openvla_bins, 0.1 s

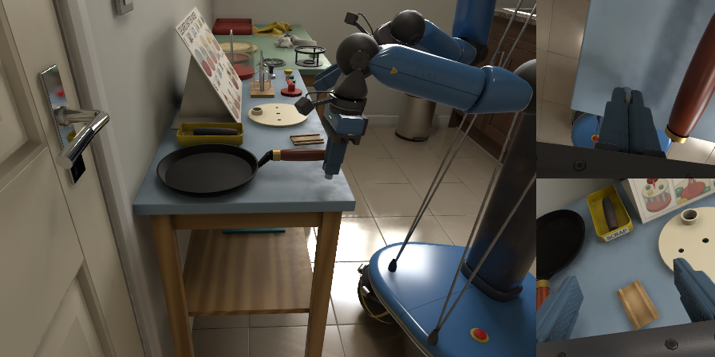R 128 -234 908, -82 45 35, 15 -41 90, 94. L 130 -24 765, -12 85 51, -14 -52 84, 6. Base. Camera 418, 1 -86 -52

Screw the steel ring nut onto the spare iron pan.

128 128 128 128 128 128 255 131 126 128 127 121 140 0 128 128 128
